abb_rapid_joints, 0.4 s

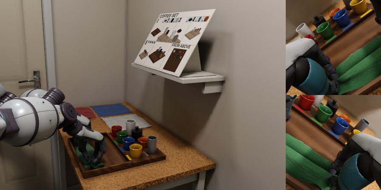R joints 17 72 -32 120 27 -51 57, 533 -394 39, 1 0 -100, 100 -4 1, 0, tips 21 49 151, 28 68 154, 6 66 154. L joints 44 6 -64 103 0 -88 54, 553 -210 36, 1 0 -100, -98 20 -1, 0, tips 22 -50 151, 29 -68 154, 5 -66 153. Torso joints 537. Base. Camera 190 -1264 570, 55 80 -26, 83 -56 4
T_ROB_R: MoveAbsJ [16.7,71.5,-31.8,120.3,27.1,-51.1,56.5], vmax, fine, tool0;
T_ROB_R: g_MoveTo 0.0;
T_ROB_R: Set_thumb [20.8,49.1,151.3];
T_ROB_R: Set_index [28.1,68.0,154.4];
T_ROB_R: Set_middle [6.0,65.6,153.5];
T_ROB_L: MoveAbsJ [44.0,6.2,-63.7,102.7,-0.4,-88.1,54.4], vmax, fine, tool0;
T_ROB_L: g_MoveTo 0.0;
T_ROB_L: Set_thumb [21.9,-49.6,151.5];
T_ROB_L: Set_index [29.0,-68.2,154.0];
T_ROB_L: Set_middle [5.4,-66.3,153.2];
Set_torso [537.1];
Set_base [0.0,0.0,0.0];

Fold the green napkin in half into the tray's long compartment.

T_ROB_R: MoveAbsJ [16.6,71.2,-31.9,119.8,26.9,-50.8,56.4], vmax, fine, tool0;
T_ROB_R: Set_thumb [24.4,73.2,141.3];
T_ROB_R: Set_index [28.6,49.0,146.3];
T_ROB_R: Set_middle [6.6,58.3,149.2];
T_ROB_L: MoveAbsJ [43.8,6.2,-63.8,102.3,-0.5,-87.6,54.4], vmax, fine, tool0;
T_ROB_L: Set_thumb [25.1,-73.4,141.5];
T_ROB_L: Set_index [28.8,-49.7,146.0];
T_ROB_L: Set_middle [6.1,-58.9,149.5];
Set_base [0.0,0.1,0.0];
